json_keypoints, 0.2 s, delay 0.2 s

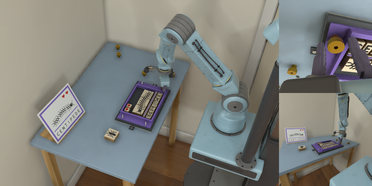R 428 -114 49, 0 0 -100, -41 91 0, 35. Base. Camera 34 1140 1331, 27 -64 -72, -92 -39 0
{"arm": {"points": [427.7, -114.1, 169.2, 439.1, -139.4, 49.2, 416.1, -88.9, 49.2]}, "base": [0.0, 0.0, 0.000]}

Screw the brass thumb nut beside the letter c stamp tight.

{"arm": {"points": [436.9, -103.9, 169.0, 463.7, -111.6, 49.0, 410.3, -96.3, 48.9]}}
